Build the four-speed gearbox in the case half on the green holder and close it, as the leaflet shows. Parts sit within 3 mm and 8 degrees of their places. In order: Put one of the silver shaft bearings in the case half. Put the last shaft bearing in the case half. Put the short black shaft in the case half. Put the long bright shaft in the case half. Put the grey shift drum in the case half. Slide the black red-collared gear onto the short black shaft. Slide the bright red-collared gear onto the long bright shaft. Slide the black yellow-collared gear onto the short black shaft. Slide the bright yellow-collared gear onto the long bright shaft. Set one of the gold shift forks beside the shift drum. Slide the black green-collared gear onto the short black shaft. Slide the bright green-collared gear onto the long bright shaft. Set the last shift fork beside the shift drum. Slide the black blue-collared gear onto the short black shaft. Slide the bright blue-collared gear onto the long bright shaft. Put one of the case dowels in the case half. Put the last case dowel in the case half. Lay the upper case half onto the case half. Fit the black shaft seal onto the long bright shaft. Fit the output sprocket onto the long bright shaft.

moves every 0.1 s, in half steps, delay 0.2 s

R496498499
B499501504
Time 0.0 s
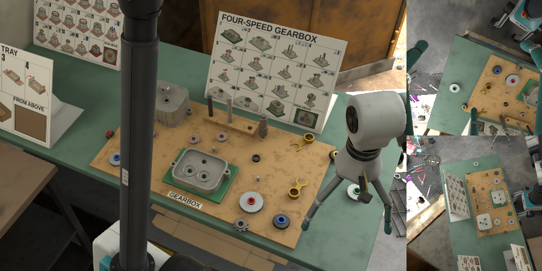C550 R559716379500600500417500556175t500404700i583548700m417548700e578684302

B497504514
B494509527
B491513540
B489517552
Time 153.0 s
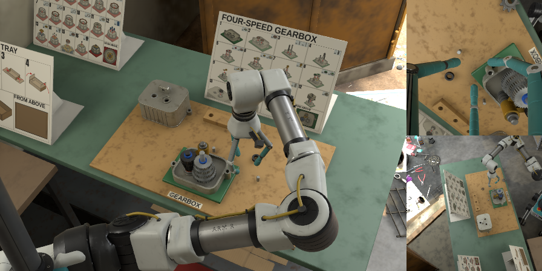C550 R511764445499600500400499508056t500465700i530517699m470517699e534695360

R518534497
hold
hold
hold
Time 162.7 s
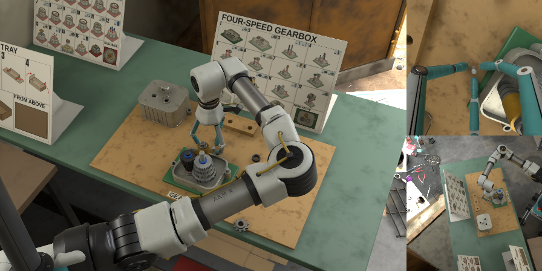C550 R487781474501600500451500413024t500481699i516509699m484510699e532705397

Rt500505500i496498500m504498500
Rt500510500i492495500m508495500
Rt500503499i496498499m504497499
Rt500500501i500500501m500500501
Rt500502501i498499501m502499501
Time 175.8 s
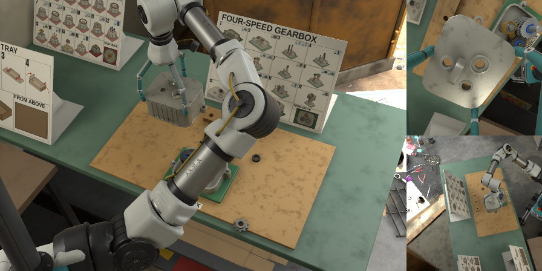C550 R461729480500600500455500411144t500421700i566540700m432540700e512672407

R548462379e543510398
R544472386e534504396
R534498409e527504408
R524532439e519506430
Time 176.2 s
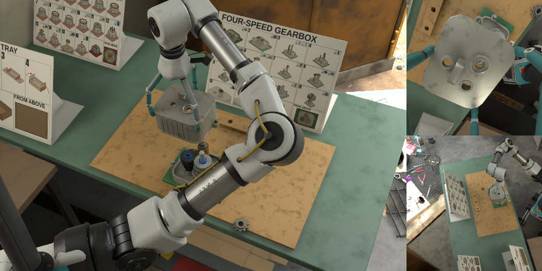C550 R470724460500600501455501411144t500421700i566540700m433540700e522677392

R512560466e520520460
R504574485e523534485
R501576493e524544502
R500576497e524548509
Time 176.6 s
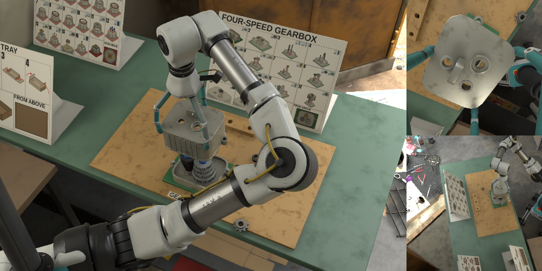C550 R475728448501600500455500411144t500421700i566540700m433540700e526678379

R498570496e522546508
R497562497i458472499m542472500e519540505
R497542497e513528503
R497520497e509518502
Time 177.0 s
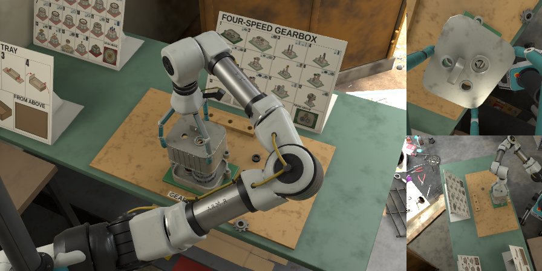C550 R475740448501600499455500411144t500421699i566540700m433540700e530685380

Re506510499
hold
R498492496
hold
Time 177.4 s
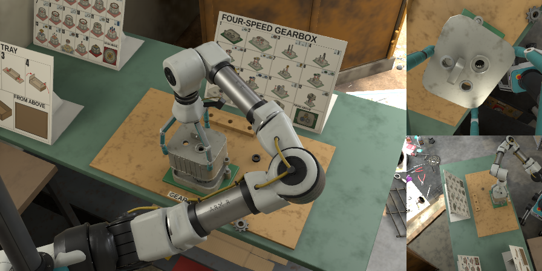C550 R475748448500600499455500411144t500421699i566540700m432540700e531688380

R498494496
R497500497
R497508497503498500500
R498514499
R498516499t499534502i459471499m541472500
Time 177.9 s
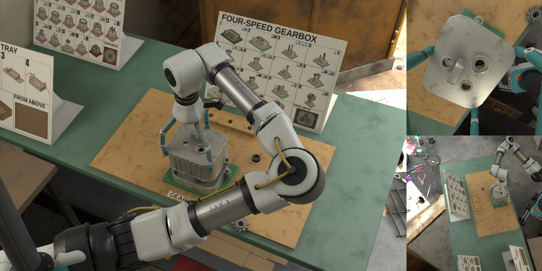C550 R475749448501600499455500411144t500421699i566540700m432540700e531688380

R500518497
R497520497
R498520496
R497516497
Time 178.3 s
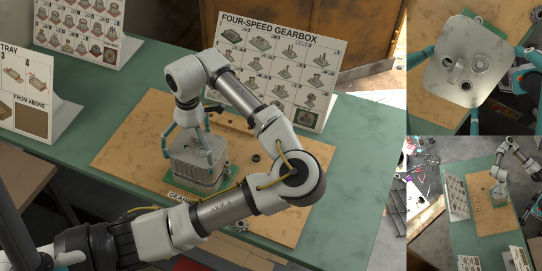C550 R475754448500600500456500410144t500421699i566540700m433540700e532690380

R497514497
R497512497
R498506496
hold
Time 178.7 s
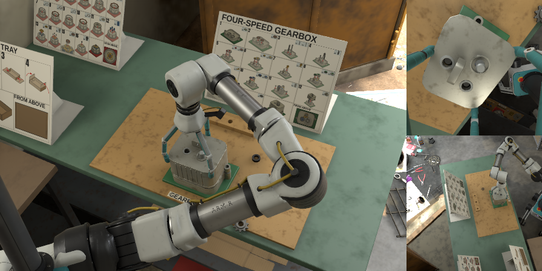C550 R475758448500600500456500410144t500421699i566540700m433540700e532692380

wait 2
R497498497t499526503i469479502m531479502
Rt500509502i490493502m510493502
Rt500499500i501500500m499500500
Rt500499500i501501500m499501500
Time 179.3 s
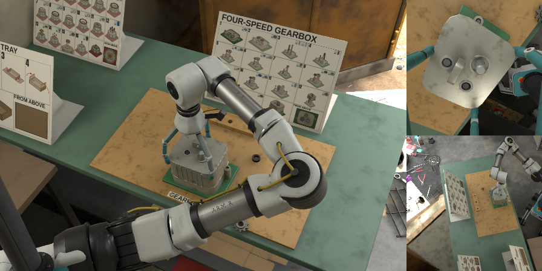C550 R475759448500600500456500410144t500421699i567540700m432540700e533692380

Rt500499500i501501500m499501500
Rt500499500i501501500m498501500
Rt500495500i505503500m495502500
Rt500492500i507503500m494503500
Rt500495500m495502500
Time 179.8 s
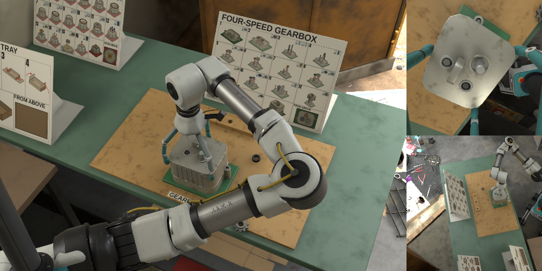C550 R475759448501600500456500410151t500417699i570542700m429542700e533692380

Ri503501500
R498494499i501500500
R498482499
R498466499
R498444499
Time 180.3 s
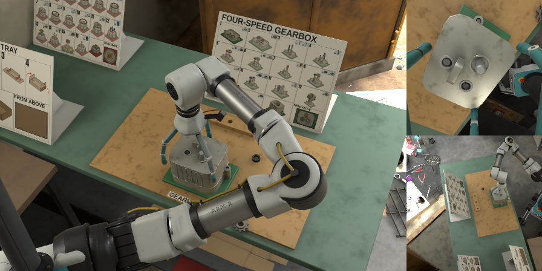C550 R475759448501600500456500410165t500411699i577545700m423544700e533692380

R498428496
R497428497
R497438497
R498460499
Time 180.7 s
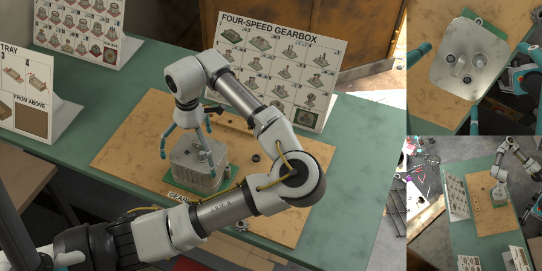C550 R475753448501600500456501410165t500411699i577545700m423544700e532690380

hold
hold
hold
hold
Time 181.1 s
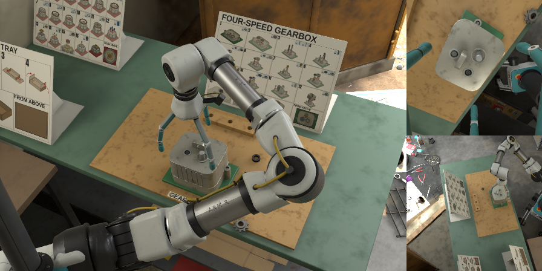C550 R475744448501600500456501410165t500411699i577545700m423544700e530686380

R516496503500494500500t500506500i495497500m504498500
R535496511500486500500t500512500i490494500m509495500
R563496521500472500500t500512500i490494500m509495500e506508484
R587496530500462500500t500512500i490494500m509495500e505508481
R601496534500456500500t500512500i490494500m509495500e502498478
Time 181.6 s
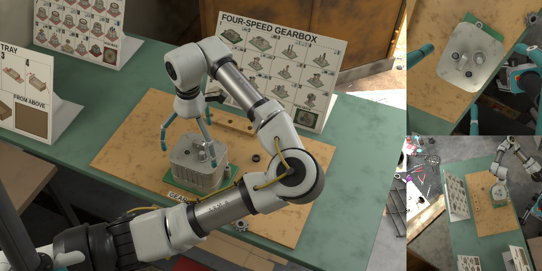C550 R477744449501600500459500409153t500418699i571541700m428542700e531688379

R609496538498454499500t500512500i490494500m509494500e501498486
R613498539500452497500t500512500i490494500m509494500e502504494
R612500538501452498500t500512500i490494500m509494500
R610514539501454498500t500512500i490494500m510495500
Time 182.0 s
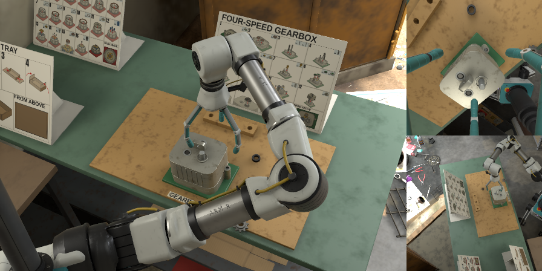C550 R493744455500600500481500402122t500434699i558534700m440535700e531688376

R604534537501460498500t500512500i490494500m510495500
R585568529500474497500t500512500i490494500m510495500
R560598518t500512500i490494500m510494500
R532616508t500512500i489494500m510494500
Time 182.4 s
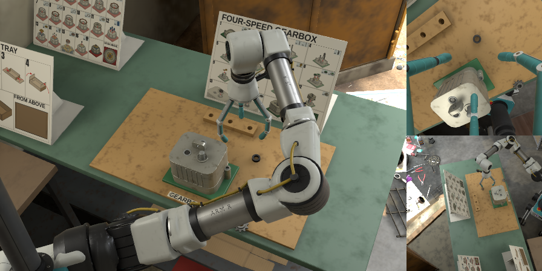C550 R509745461500600500504500400097t500448699i547527700m450529700e533691376

R513620503501498498500t500512500i489494500m510494500
R503602500t500512500i489494500m510494500
R500576497t500505500i490494500m511494500
R500544497t500505500i495497500m510494500
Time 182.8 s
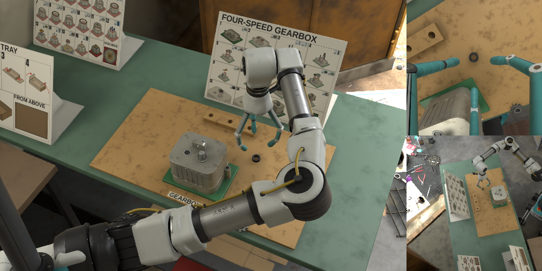C550 R519764465500600499513499401063t500465699i533519700m464521700e535696377

Ri496498500m505497500
Ri497499499m502499499
Rt500506499i491495498m507496498
Rt500499500i500499500m501499500
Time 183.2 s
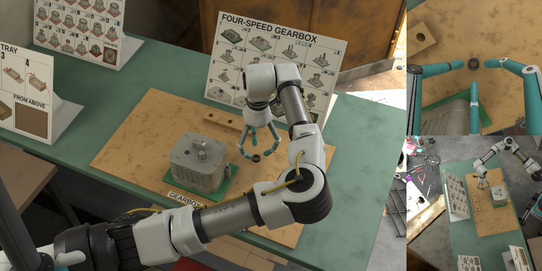C550 R519774465500600499513499401041t500474699i524514700m476514700e535697376

Rt500499501i502501501
R497506497t500497501
R496520499
R496534499
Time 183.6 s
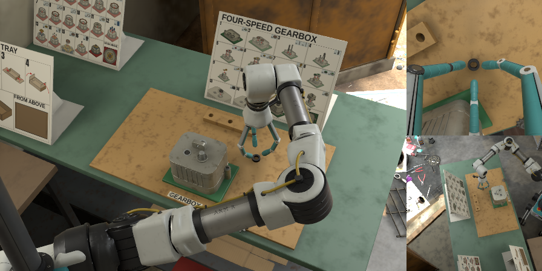C550 R519775465500600500513500401034t500476699i519511699m479512699e535697376

R498542499
R498536499
R500522497
hold
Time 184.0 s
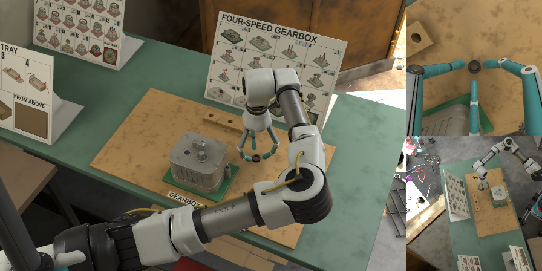C550 R519779465500600500513500401039t500474700i522513700m477513700e535698377

hold
hold
hold
Rt500500499
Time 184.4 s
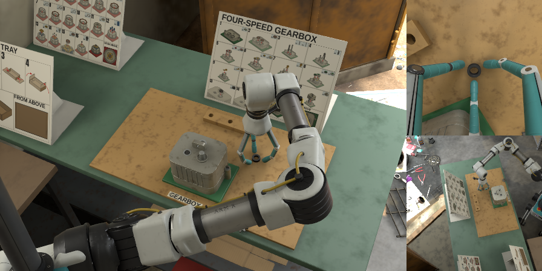C550 R519783465500600500513500401039t500474700i522513700m477513700e535699377

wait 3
Rt500502501i497499500m503499500
Rt500504501i496497500m505498500
Rt500504500i496497500
Rt500506500i496497500m505497500
Rt500506500i495498500m504497500
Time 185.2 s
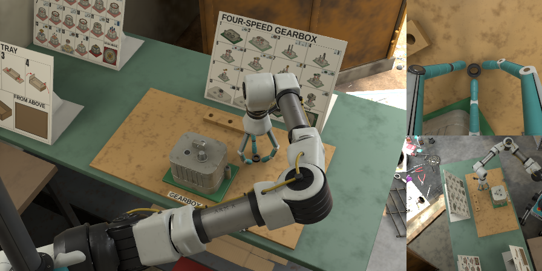C550 R519783465500600500513500401034t500476700i520512700m480512700e535699377

Rt500505500i495498500m504497500
Rt500506500i495498500m504497500
Rt500503499i497498499m504498499
Rt500507497i492495496m509495496
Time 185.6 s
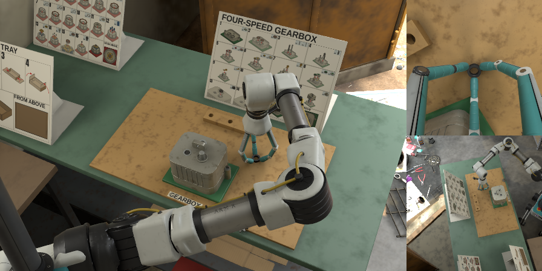C550 R519783465500600500513500401023t500482700i515509700m484509700e535699377

Rt500510496i486491494m515492494
R497494497t500511496
R497478497i486492495m514492495
R497456497
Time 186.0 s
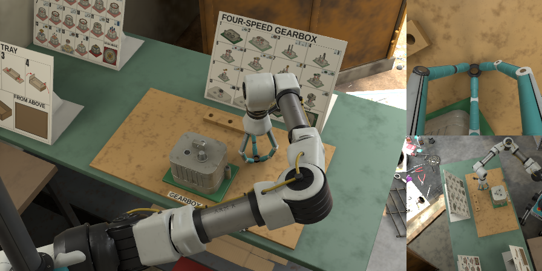C550 R519783465500600500513500401020t500484699i515508699m486509699e535699377

R491424495m513491495e500500500
R480396489500498500500
R460380480500488500500
R442378470500472500500
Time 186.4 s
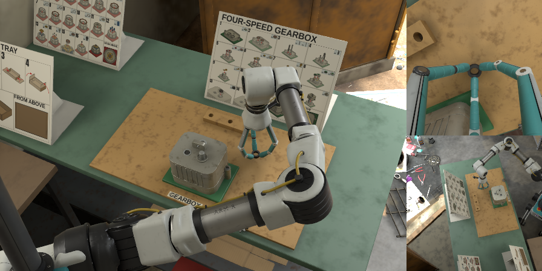C550 R519775465500600500513500401020t500484699i514509699m486509699e535698376

R422388462500450500500
R411400457500430500500
R403412454498418499500e492476501
R403424451498412499500e484458497
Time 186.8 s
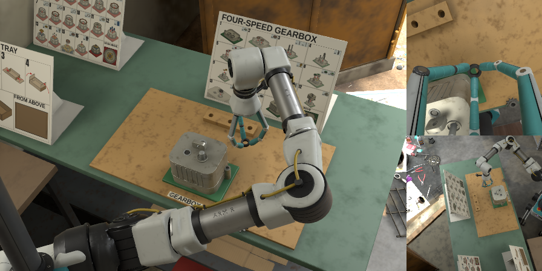C550 R511758461500600500526500404020t500484699i514509699m485509699e534695375

R400432451497410500500e481452498
R400440451499412502500e481454498
R405462455499430502500e483458496
R417488460499450502500e488474498
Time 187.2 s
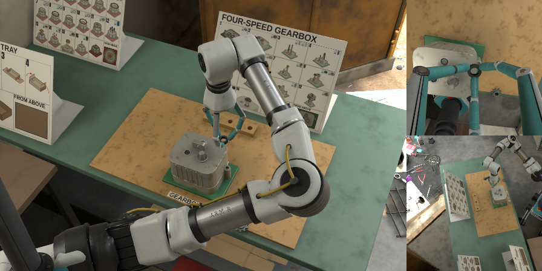C550 R493744453502600500573499432020t500484699i514509699m485509699e532689374

R442516470499472502500
R466534482
R485530490
R494516495
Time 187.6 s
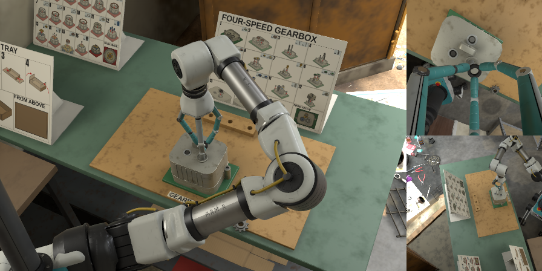C550 R481742447502600500589499455020t500484699i514509699m485509699e529683373

hold
hold
Rt500509498i485492495m514492495
hold
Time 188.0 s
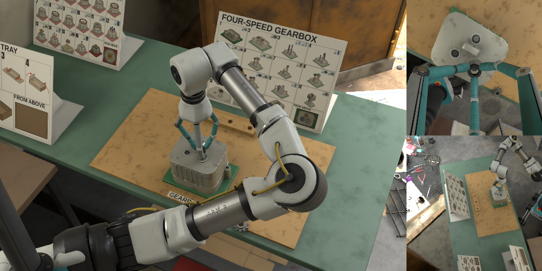C550 R480746446501600500590499456020t500484699i514509699m485509699e530684374

R498502499
R500506500
R500512500
R500514500
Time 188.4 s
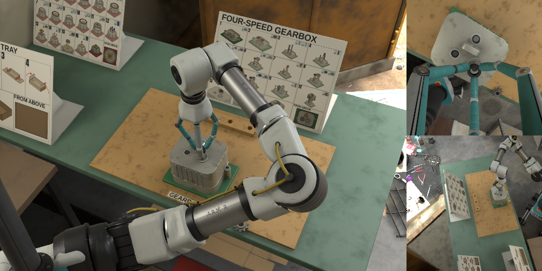C550 R480746446501600500590499455020t500484699i514508699m485509699e530684374

R500518497
R500522497
R500522497
R497522497
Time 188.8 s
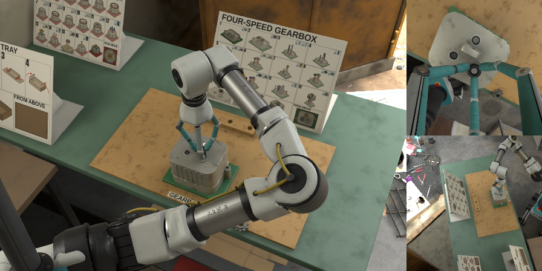C550 R480749446501600500590499455020t500484699i514508699m485509699e531686374

R497516497
hold
R498502499
hold
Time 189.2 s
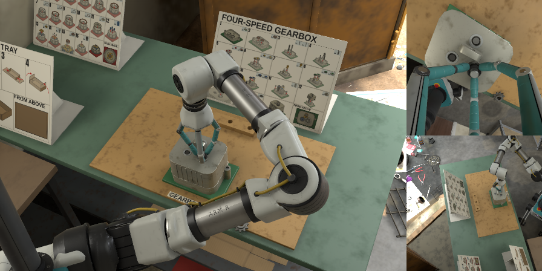C550 R480753446501600500590499455020t500484699i514508699m485509699e531687374

hold
Rt500505499i493496498m507496498
R500498497t500499500i500500501m501500500
R500496497i501500500m499501500
R500492497t500499500i501501500m498501500
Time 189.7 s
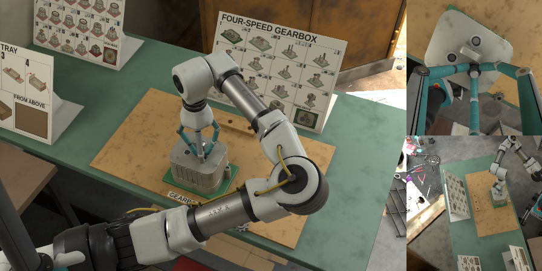C550 R480753446501600500590499455020t500483699i514508699m485509699e531687374

R500480497t500498500i501501499m498501500
R499466494t500497500i502501500m498501500
R508450481t500496500i503502500m498501500
R519446464500496500500
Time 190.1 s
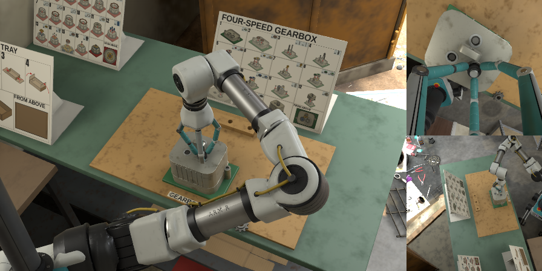C550 R480752446501600500590499455025t500481700i516510700m483510699e531687374

R533464441500472500500i502501500
R543494426500446500500
R550526417500426500500m499500500
R553546414498418499500
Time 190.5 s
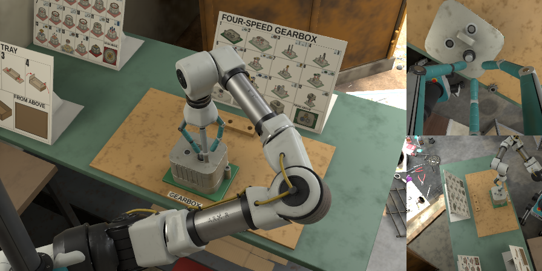C550 R483745442501600500591499459031t500478700i519511700m481511699e531686368

R554558412498416499500
R553564411497416500500
R553568411497414500500
R551570413497418500500
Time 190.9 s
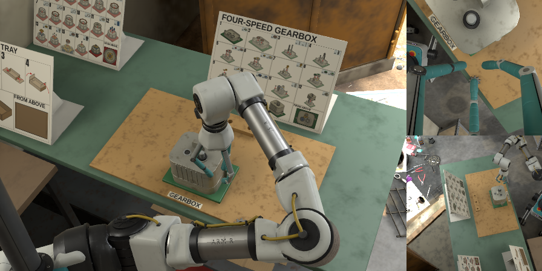C550 R492751428501600501600499502032t500478700i519511700m481511699e534696351

R549574419498434499500
R544574428498454499500
R530568447498474499500
R515556469
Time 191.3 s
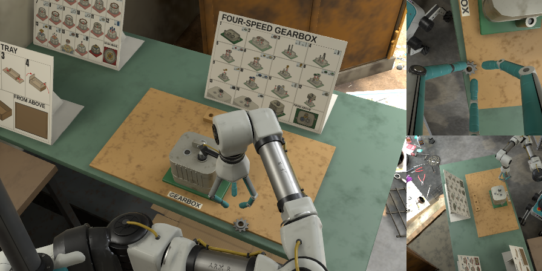C550 R502765413500600500587500549032t500478700i519511700m481511699e531705331

R507536485
hold
hold
hold
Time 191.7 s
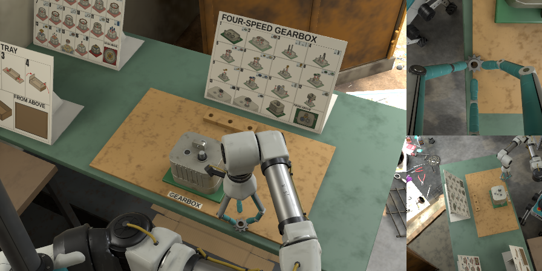C550 R505773408500600500583500556032t500478700i519511700m481511699e528710322

hold
R496514499
R496528499
R496540499
R498542499
